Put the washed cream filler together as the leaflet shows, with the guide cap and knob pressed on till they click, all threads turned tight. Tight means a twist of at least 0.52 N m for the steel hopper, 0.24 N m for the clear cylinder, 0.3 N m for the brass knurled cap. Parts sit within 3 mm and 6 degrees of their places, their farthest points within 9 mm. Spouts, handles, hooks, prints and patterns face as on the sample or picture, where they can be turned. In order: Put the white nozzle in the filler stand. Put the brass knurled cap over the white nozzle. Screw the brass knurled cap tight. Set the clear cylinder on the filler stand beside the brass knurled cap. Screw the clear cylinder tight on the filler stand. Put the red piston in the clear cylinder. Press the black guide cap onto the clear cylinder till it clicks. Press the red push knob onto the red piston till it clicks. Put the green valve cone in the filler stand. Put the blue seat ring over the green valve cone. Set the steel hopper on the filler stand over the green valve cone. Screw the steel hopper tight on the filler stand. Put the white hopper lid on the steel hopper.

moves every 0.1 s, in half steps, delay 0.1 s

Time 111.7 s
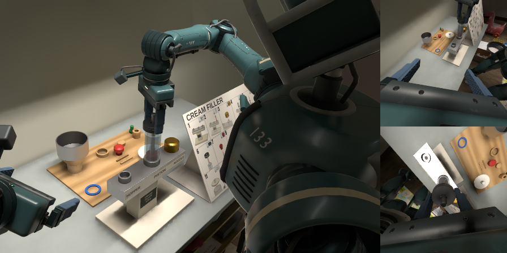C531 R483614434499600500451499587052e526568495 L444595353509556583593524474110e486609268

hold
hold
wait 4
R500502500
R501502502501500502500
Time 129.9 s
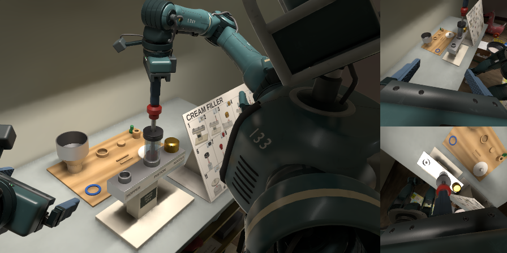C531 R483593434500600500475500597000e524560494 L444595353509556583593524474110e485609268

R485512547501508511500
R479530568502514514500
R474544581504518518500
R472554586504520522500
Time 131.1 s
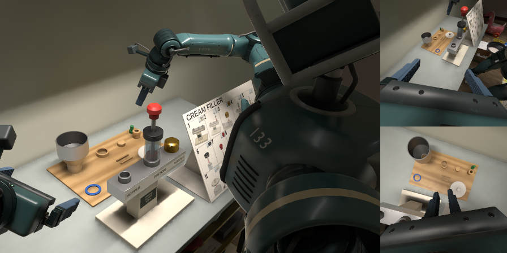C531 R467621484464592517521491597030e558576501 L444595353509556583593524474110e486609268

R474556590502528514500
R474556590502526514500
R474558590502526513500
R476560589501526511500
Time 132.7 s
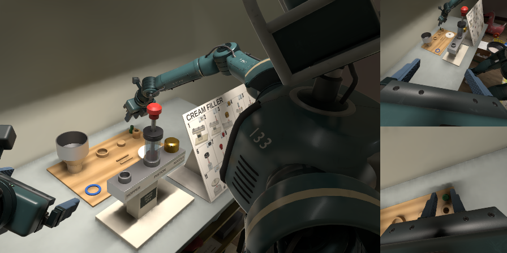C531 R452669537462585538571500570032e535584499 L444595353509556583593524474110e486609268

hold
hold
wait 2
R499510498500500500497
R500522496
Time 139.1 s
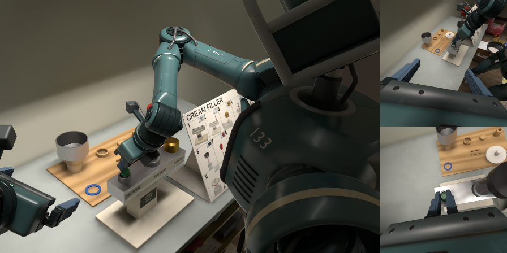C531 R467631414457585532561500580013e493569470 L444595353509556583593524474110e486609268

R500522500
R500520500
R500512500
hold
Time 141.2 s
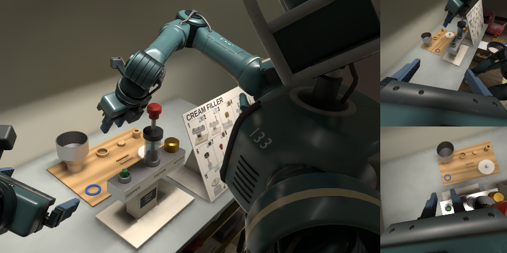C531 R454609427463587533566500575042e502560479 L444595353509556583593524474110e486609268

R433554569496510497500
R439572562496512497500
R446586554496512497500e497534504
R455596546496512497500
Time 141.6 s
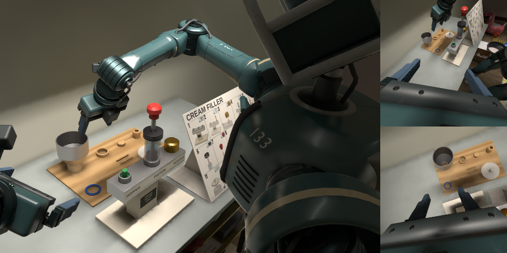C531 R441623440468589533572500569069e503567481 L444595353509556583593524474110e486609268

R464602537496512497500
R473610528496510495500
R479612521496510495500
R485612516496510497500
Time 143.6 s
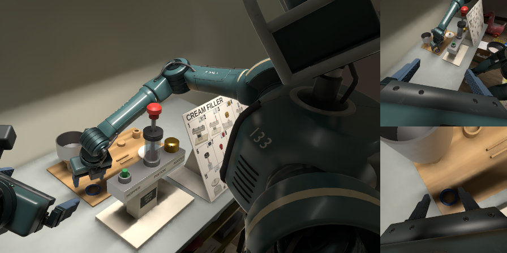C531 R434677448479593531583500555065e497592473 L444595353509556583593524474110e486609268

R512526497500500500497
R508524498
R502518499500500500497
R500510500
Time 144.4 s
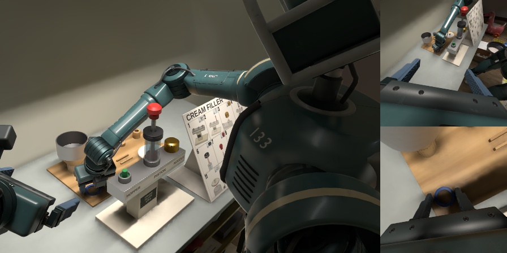C531 R435683448479593531583500555053e497595472 L444595353509556583593524474110e486609268

R500500500500500500497
hold
R500500500500500500497
R500496500
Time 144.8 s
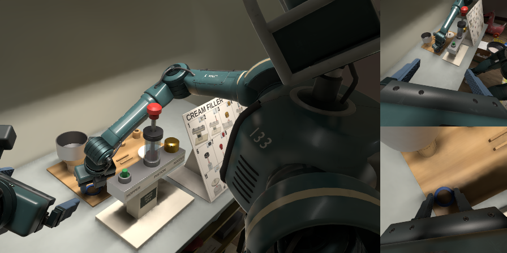C531 R435683448479593531583500555049e497595472 L444595353509556583593524474110e486609268

R500484500
R499466498
R501440497
R503418496500502500500e508454523
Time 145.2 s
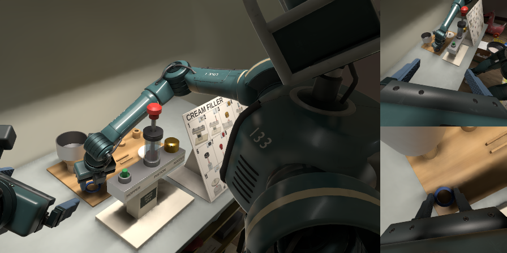C531 R436676448479593531583500555049e498592475 L444595353509556583593524474110e486609268

R506402493500504504500e508446523
R509392487499506507500
R517390479500506509500
R525396473500508509500
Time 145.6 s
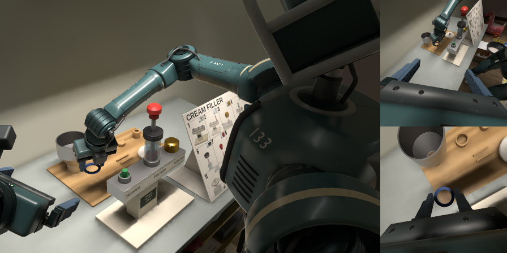C531 R438654445475592532585505553049e501581480 L444595353509556583593524474110e486609268

R535402461499508507500
R543412451497508504500
R553424439497510499500e491462491
R562440431497512495500
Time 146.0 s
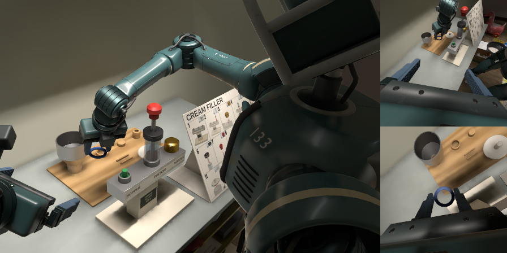C531 R447635435474591532588508547049e501573480 L444595353509556583593524474110e485610268

R570454424498512492500
R572462424500510491500
R565478432500508491500
R551494445500506491500e470484459
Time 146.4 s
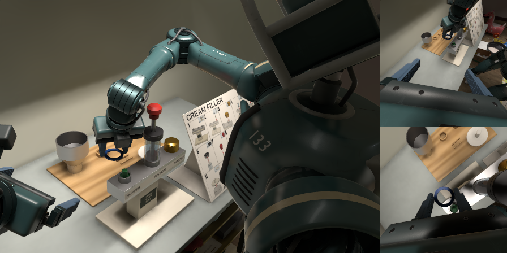C531 R462626420481592534591504541049e495569473 L444595353509556583593524474110e485610268

R534512464501506493500e477482471
R517522481e485488478
R507518492
R503506496499500498500
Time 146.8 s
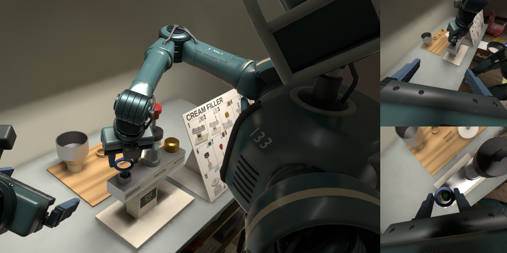C531 R467630415485592535592500538049e492567468 L444595353509556583593524474110e486609268

hold
R500500500
hold
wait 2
R500508500
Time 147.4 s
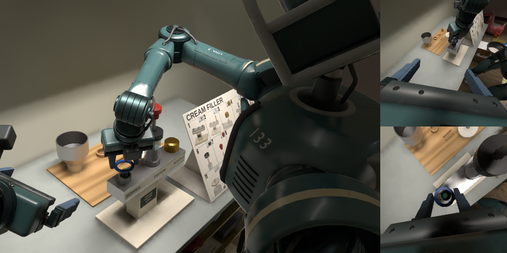C531 R467629415486593535592500538049e492567468 L444595353509556583593524474110e486609268

R501516502501500502500
R501522502
R502520499
R502520499
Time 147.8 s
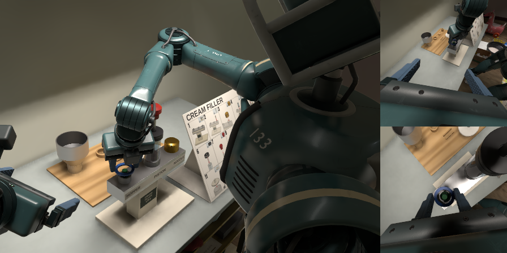C531 R467633415485593535592500538049e491569468 L444595353509556583593524474110e485609268

R500520500
R498520501
R500520500
R500520500
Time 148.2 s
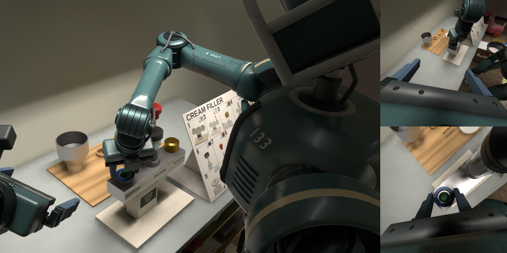C531 R467638415485592535592500538049e491572468 L444595353509556583593524474110e485609268

R500518500
R500512500
hold
hold
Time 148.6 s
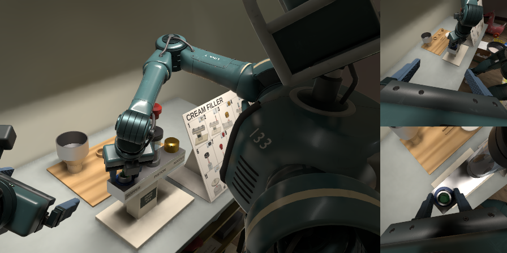C531 R467640415485592535592501538049e491573468 L444595353509556583593524474110e485609268

R500500500500498500514
hold
R500500500500500500500
hold
R500498500
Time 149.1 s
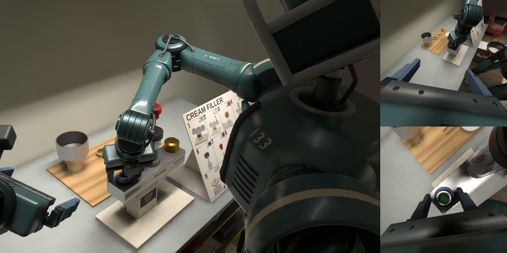C531 R467640415485592535592501539063e491573468 L444595353509556583593524474110e486609268

R500484500
R497468504
R486458513498496501500
R473454526497492504540
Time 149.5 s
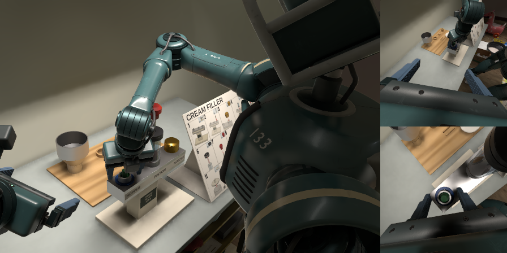C531 R467636416485593535592501539063e492570469 L444595353509556583593524474110e486609268

R453464546496484506540
R435478564494478507540
R427494575496474506533
R424504578497472508500e545504543
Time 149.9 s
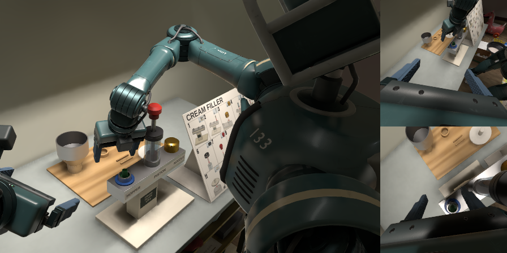C531 R456629426477593529586506550091e501568479 L444595353509556583593524474110e486609268

R424514578499470503500e540502537
R425518580499470498500
R427520579498470492500
R429522578498470486500
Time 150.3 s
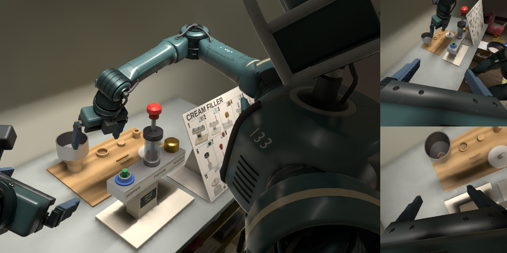C531 R439632443471593522573507567110e507570485 L444595353509556583593524474110e486609268

R433522574496472478500
R439522571492474475500
R442522565491476476500
R449526560489478477500
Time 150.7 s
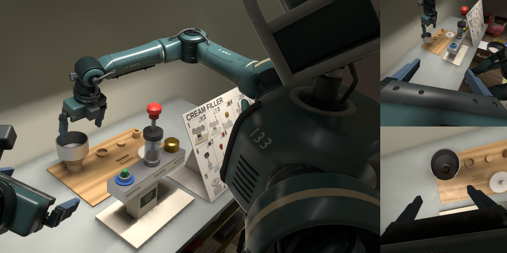C531 R425637459482598512559501581110e502573481 L444595353509556583593524474110e486609268

R455530550490480478500
R462534542491482480500
R472534529490486485500
R484532517493492490500
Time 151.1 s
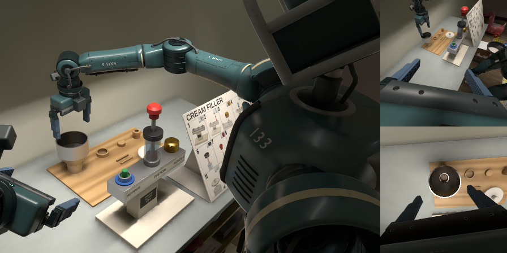C531 R416643469497600503547499588110e491579468 L444595353509556583593524474110e486609268

R494526507497496495500
hold
hold
hold
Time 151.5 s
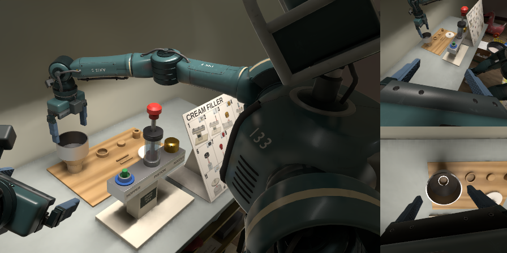C531 R414647470500600500545500589110e489582464 L444595353509556583593524474110e486609268

hold
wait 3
R500514500
R502528499498500501497
R504542498
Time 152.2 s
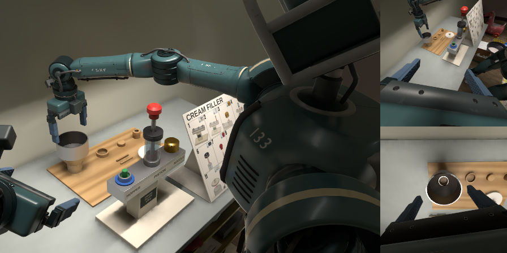C531 R414649471500600500545500589110e489583464 L444595353509556583593524474110e486609268

R504544500500500500497
R502538499
R500528500500500500497
R499514498
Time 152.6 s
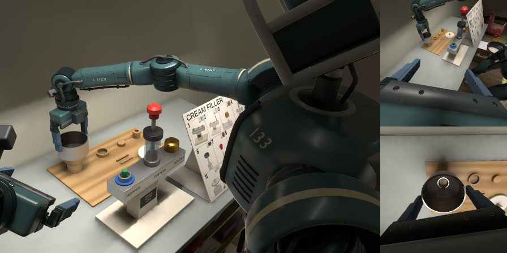C531 R415657470500600500545500589101e488587462 L444595353509556583593524474110e486609268

R500504500500500500497
R500500500
hold
hold
R500484500
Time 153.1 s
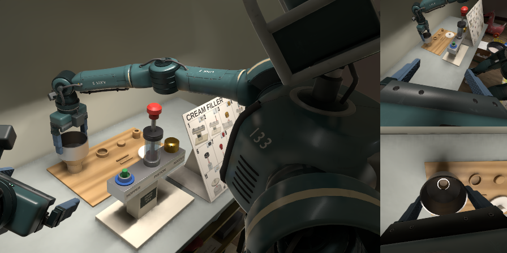C531 R415659470500600499545501589100e488588462 L444595353509556583593524474110e486609268

R499468498500498500500
R503450492503490505500
R510440484505482511500
R518442478505474515500
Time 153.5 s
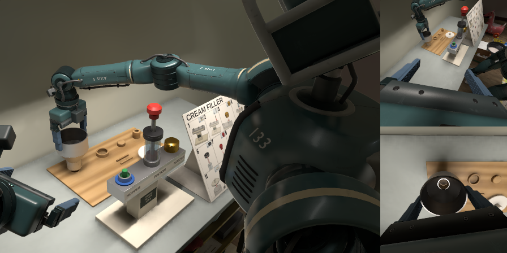C531 R416652469497600501541500591100e492582470 L444595353509556583593524474110e486609268

R522448472505468515500
R522456467507466514500
R523458465508464516500
R525462464508464516500
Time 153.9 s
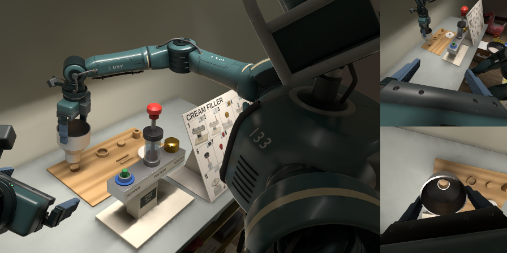C531 R420642463485599504519499598100e502576481 L444595353509556583593524474110e486609268

R526464466509464514500
R525464464509466514500
R525466464510466511500
R526466466510464511500e526480518
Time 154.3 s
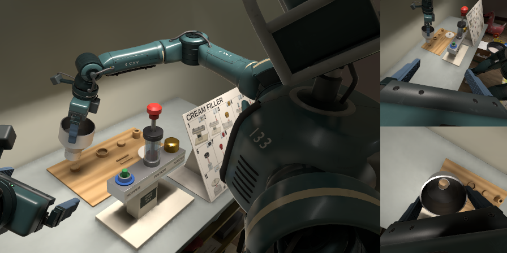C531 R426634456473596505493493600100e508573486 L444595353509556583593524474110e486609268

R528468465511464510500
R528468465511464508500
R529468464512464506500
R528466465511464504500
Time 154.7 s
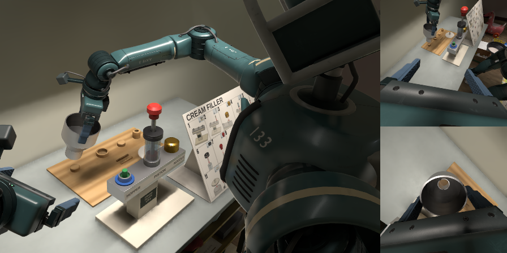C531 R432628449465594505468483593100e513569489 L444595353509556583593524474110e486609268

R529468464510464502500
R529468464512464501500
R529468464511464499500
R529468464510464498500
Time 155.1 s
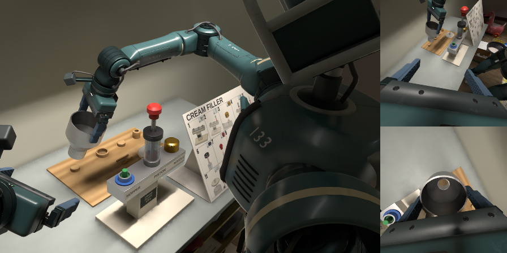C531 R438622441463593503445475579100e514567490 L444595353509556583593524474110e486609268

R532468465511464495500
R532468465510462493500
R531470463509464491500
R533470462510464489500e490476489
